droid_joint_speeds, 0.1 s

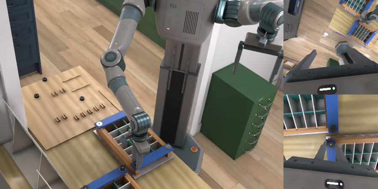R joints 68 5 -82 50 69 -80 94, 729 -27 949, 1 0 -100, -75 -67 0, 35. L joints 138 48 -120 92 -60 97 -142, 576 360 1454, 0 0 -100, 0 -100 0, 128. Torso joints 925. Base. Camera 1837 224 2320, -74 -17 -65, -28 96 7

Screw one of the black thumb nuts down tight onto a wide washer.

[0.09, -0.01, -0.22, -0.03, 0.21, 0.10, -2.15, 0.73, 0.00, 0.00, 0.00, 0.00, 0.00, 0.00, 0.00, 0.00, -0.001, 0.000, 0.000, 0.00]
